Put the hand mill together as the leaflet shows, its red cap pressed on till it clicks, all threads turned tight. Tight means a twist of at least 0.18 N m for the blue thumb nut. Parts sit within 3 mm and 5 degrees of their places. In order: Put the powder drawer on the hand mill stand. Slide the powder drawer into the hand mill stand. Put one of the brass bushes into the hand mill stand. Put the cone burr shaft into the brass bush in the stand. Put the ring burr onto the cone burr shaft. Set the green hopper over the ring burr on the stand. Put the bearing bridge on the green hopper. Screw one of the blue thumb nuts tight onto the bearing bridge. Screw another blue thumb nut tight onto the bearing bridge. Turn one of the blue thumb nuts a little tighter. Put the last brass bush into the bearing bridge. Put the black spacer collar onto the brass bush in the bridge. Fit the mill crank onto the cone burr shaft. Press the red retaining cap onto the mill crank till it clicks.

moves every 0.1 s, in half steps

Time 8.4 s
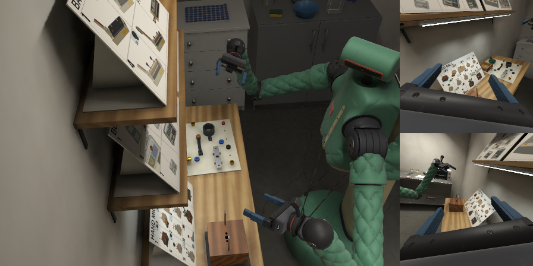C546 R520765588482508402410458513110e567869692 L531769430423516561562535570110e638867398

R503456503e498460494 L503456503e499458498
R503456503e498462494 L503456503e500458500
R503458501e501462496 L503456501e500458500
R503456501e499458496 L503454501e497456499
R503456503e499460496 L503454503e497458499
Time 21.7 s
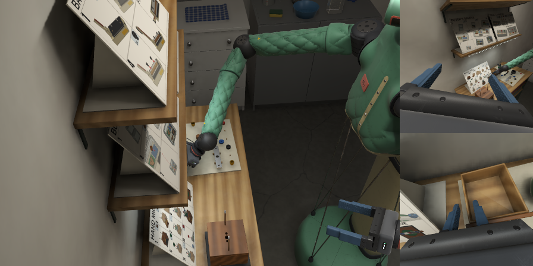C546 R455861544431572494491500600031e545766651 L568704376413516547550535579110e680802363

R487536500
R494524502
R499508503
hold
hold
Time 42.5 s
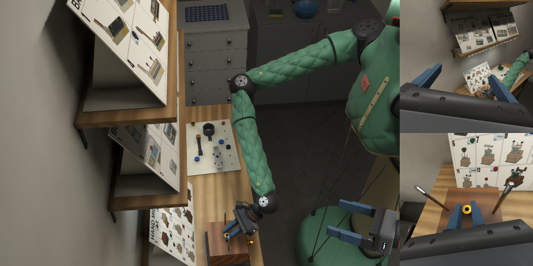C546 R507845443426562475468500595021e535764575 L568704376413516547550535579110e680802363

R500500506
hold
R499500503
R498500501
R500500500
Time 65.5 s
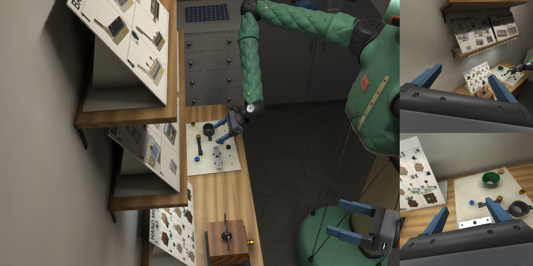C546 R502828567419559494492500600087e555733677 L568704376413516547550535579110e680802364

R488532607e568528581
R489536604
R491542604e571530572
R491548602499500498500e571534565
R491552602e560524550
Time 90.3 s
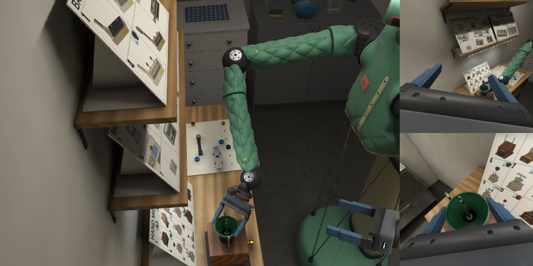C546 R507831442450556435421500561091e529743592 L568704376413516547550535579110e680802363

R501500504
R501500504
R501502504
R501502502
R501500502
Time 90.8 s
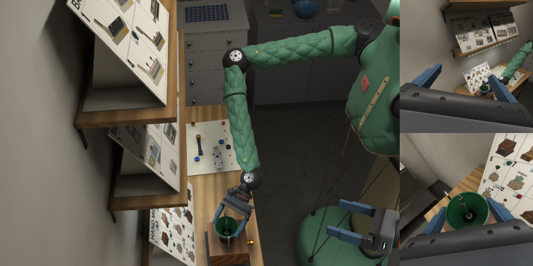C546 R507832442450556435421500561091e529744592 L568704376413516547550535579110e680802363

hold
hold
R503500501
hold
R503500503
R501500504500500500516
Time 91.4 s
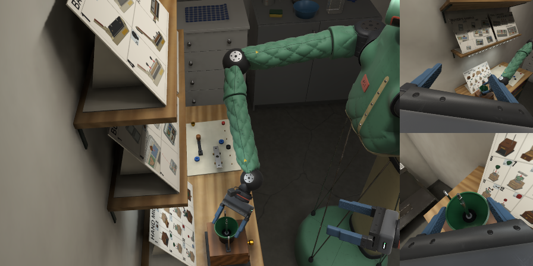C546 R507832442449556435421500561091e530744592 L568704376413516547550535579110e680802363

hold
hold
hold
R503498501
hold
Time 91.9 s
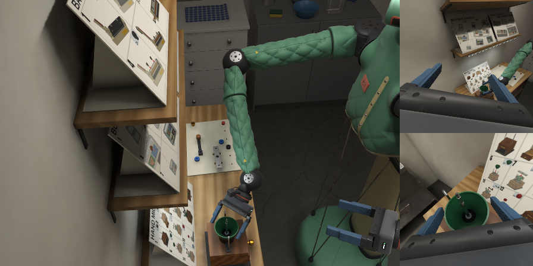C546 R507833442449556435421500561107e530744591 L568704376413516547550535579110e680802363

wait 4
R503496503
hold
hold
hold
R503468503
R503438503
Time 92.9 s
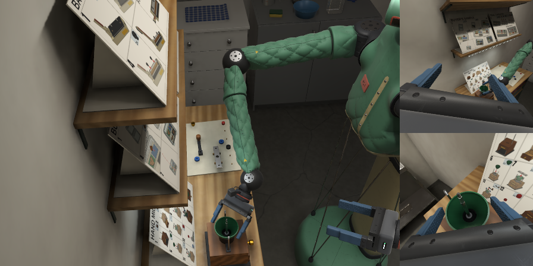C546 R507830442450556435421500561107e529743592 L568704376413516547550535579110e680802363

R501426502
R504428505499502498460
R502432520498508488460
R501438537496516476460
R499448557497522470500
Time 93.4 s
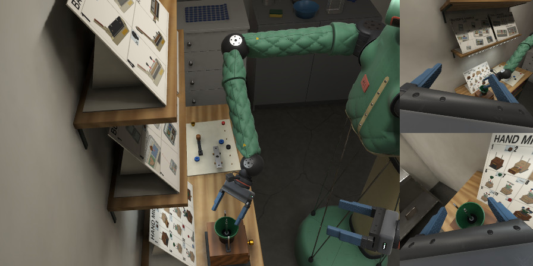C546 R507812446450560437426508566085e528727597 L568704375413516547550535579110e680802363

R499462570497522470465
R497470576497524472500
R500476580499524471500
R500480580499524471500
R498484580499526471500
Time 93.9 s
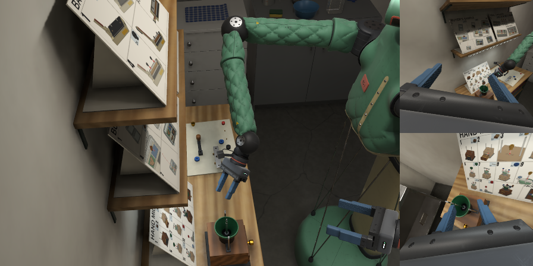C546 R506805466456572446447528580050e530718614 L568704376413516547550535579110e680802363

R500488580500526473500e508480546
R499490582500528475500e510484549
R499494582500528475500e510492545
R502496584500530475500e511494549
R501496582501528477500e512494544
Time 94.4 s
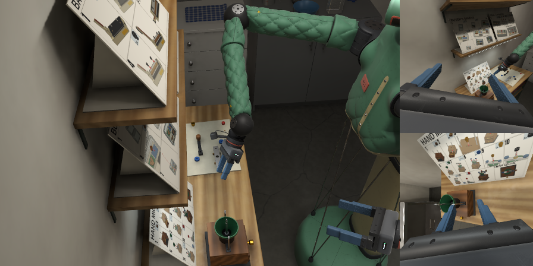C546 R506803488462582457479538590050e533713630 L568704376413516547550535579110e680802363

R498498580502528479500e513498546
R499502582502530479500e513500542
R501506582502532479500
R501510582504532480500
R501512582504532480500
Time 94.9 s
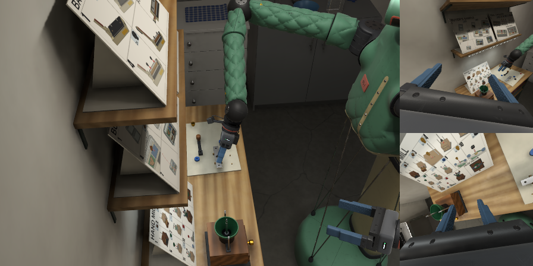C546 R505805510468589468513537592050e538713646 L568704376413516547550535579110e680802363

R499516582502532480500
R499522582505534482500e513510536
R500526578505534484500e511510528
R499528576505532484500e511514528
R500534573506532486500e510518524
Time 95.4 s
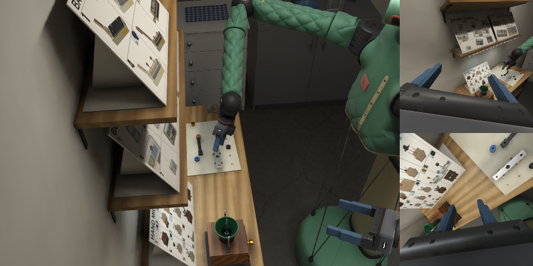C546 R504812531476595480546529584050e543715658 L568704376413516547550535579110e680802364

R500540573508534485500e507518517
R503546568508536485500
R502548565506536487500
R502554560507536489500
R502558558510536491500
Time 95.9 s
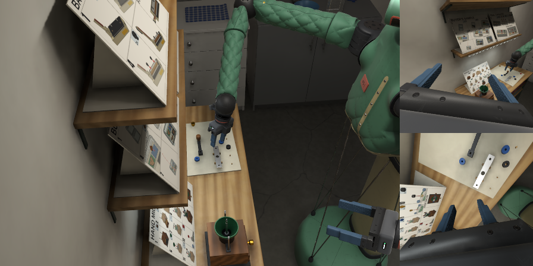C546 R504825548484598493574517565050e546721665 L568704376413516547550535579110e680802363

R502560552510534491500e492526488
R502562546510534491500
R501564542510536493500
R504570539510536493500
R502570533511536494500
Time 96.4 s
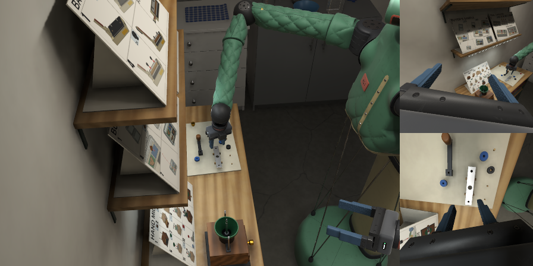C546 R504843560492599506593505537050e545730663 L568704376413516547550535579110e680802364

R503570528511534496500e483538466
R504568524511534496500
R504556518512530498500
R504534511508518499500
R502512506
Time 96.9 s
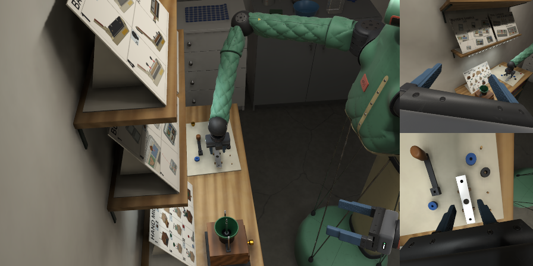C546 R504860566498598518599500510050e543739657 L568704376413516547550535579110e680802364

hold
R503498503
hold
hold
hold
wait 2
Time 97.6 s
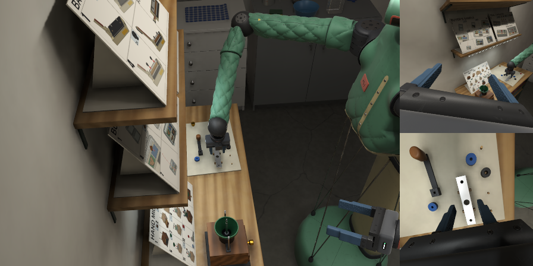C546 R504860566498598518599500510050e543739657 L568704376413516547550535579110e680802364

R501498502
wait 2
R503498501
hold
R501506504
R501522504
R502534506
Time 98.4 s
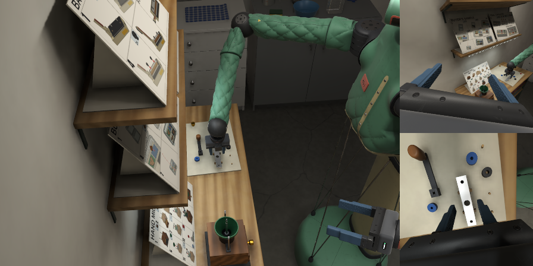C546 R504863566498598518599500510050e543740657 L568704376413516547550535579110e680802364

R500538506
R500532506498500501500e495522483
R503524503
R503512501
hold
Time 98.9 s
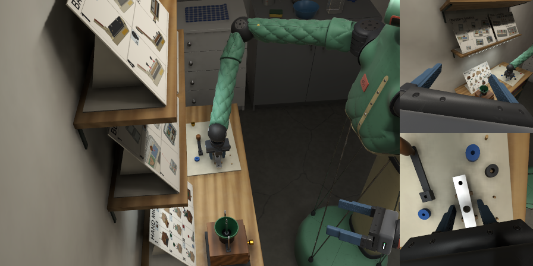C546 R504871567498598517599500510050e542745655 L568704376413516547550535579110e680802364

hold
R501496502500500500460
R501496504500500500460
R501498502500500500460
R501498502500500500460
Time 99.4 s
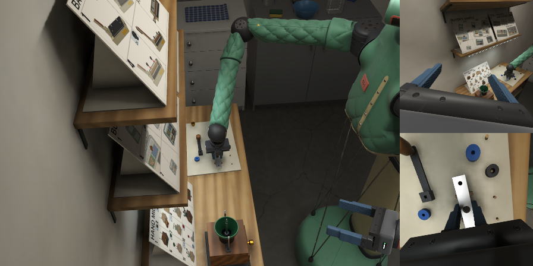C546 R504871567499598517599500510026e542745655 L568704376413516547550535579110e680802364

R503498501500500500474
hold
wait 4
R501486504
R502470499
R502446480
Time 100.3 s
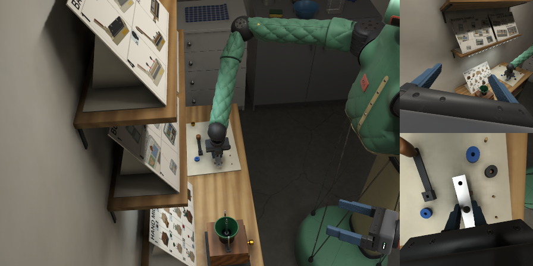C546 R504868566498598517599500510026e543744656 L568704376413516547550535579110e680802364

R506430458e486472475
R505422436e478470457
R504426421500502500500e472474440
R506434414e470478432
R505436410e472480427
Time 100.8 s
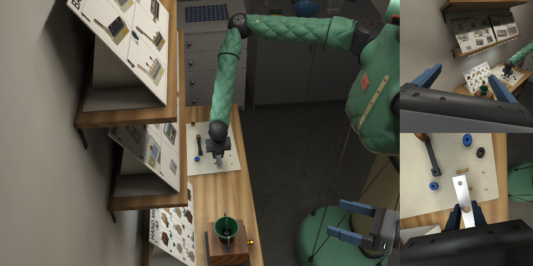C546 R504849548498598517600500509026e537735646 L568704375413516547550535579110e680802363

R506440408e474486424
R504438408e474482420
R509446409e478490417
R507442405e479486414
R506446406e480486410
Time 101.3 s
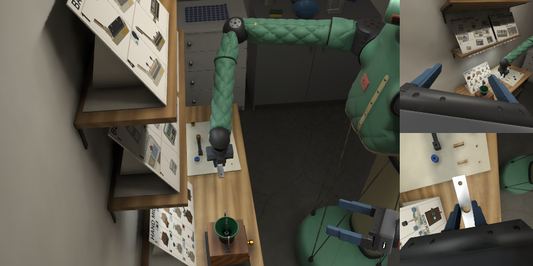C546 R505834522499598517600500509026e531728626 L568704376413516547550535579110e680802364

R507452403500502500500
R504444402
R507452403e490496402
R507454403e493494399
R507454403e497492398
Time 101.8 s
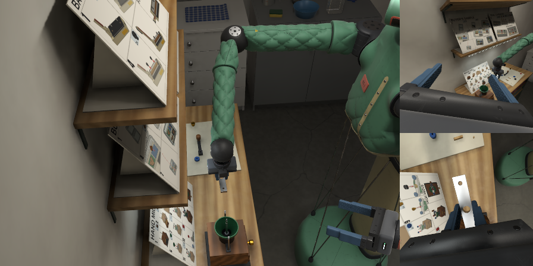C546 R507821494499598518600499508026e529725603 L568704375413516547550535579110e680802363

R509458403e501496397
R506460400
R506464395
R506472395498502501500e513510384
R507484397e519514381
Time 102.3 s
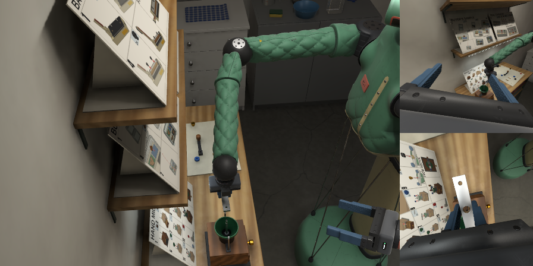C546 R508812465499598518600499508026e530723577 L568704375413516547550535579110e680802363

R508494399e525524381 Le497498499
R507510416
R505522442
R504518473
hold
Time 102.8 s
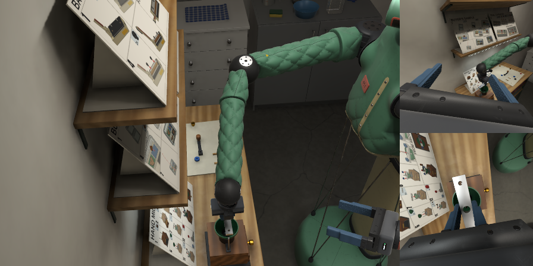C546 R509816445499598518600499508026e534728558 L568704375413516547550535579110e680802363

hold
hold
hold
hold
hold
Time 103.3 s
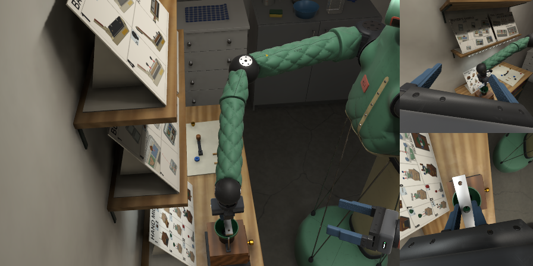C546 R509815446499599517600500508026e534729558 L568704376413516547550535579110e680802363

R503496501
hold
hold
hold
hold
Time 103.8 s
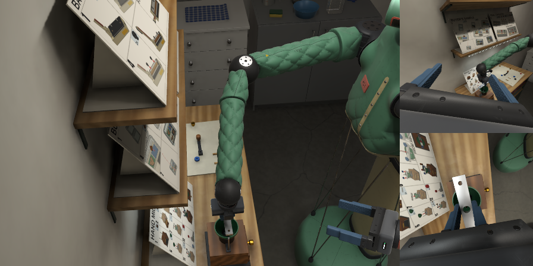C546 R509815445499599517600500508026e534728558 L568704376413516547550535579110e680802363

hold
hold
hold
R503510503
R503526503
R503532503
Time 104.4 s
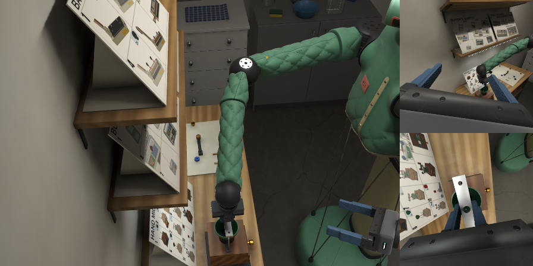C546 R509819445499599517600500508026e535731557 L568704376413516547550535579110e680802363

R503530503e509524470
R501520504501500502500e509516470
R501506502e508520479
Re507518483
R503498503
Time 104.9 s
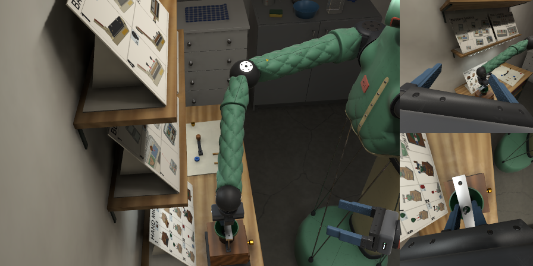C546 R509824445498598517600500508026e535733556 L568704376413516547550535579110e680802363

R503498503
R503502503
R501502502
R503502501
R503500503
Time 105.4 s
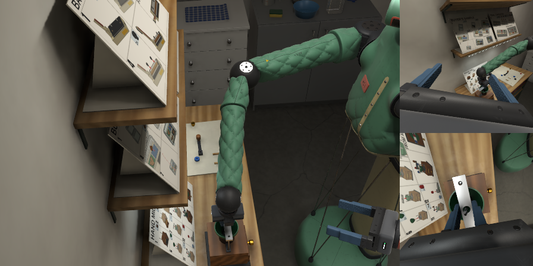C546 R509825445499598517600500508026e535734556 L568704376413516547550535579110e680802363

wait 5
R501496504
hold
hold
hold
R503502503
R503510503
